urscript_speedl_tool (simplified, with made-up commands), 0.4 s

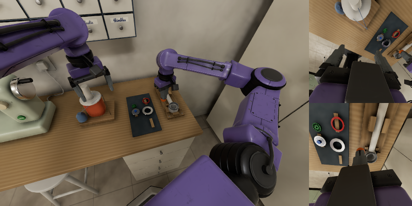R 49 457 456, -1 100 1, 84 0 55, 2. L -217 315 338, 0 100 0, 82 0 57, 94. Camera 553, 0 75 67, 100 0 0

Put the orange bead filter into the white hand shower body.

right: speedl(in_tool([-0.085, 0.056, 0.023, 0.00, 0.00, 0.00]), a=5)
right: rq_move(254)
left: speedl(in_tool([0.000, 0.000, 0.000, 0.00, 0.00, 0.00]), a=5)
left: rq_move(0)
